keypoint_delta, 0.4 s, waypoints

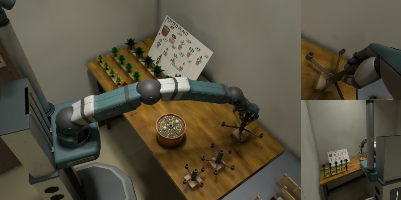R 448 1063 754, 1 100 -5, 98 0 21, 12, tips 15 33 124, 25 60 125, 6 61 125. Base. Camera 1976, 0 77 64, 100 0 0

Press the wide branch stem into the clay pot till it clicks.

R359429502513499502489499498t503524490i497486495m499489495
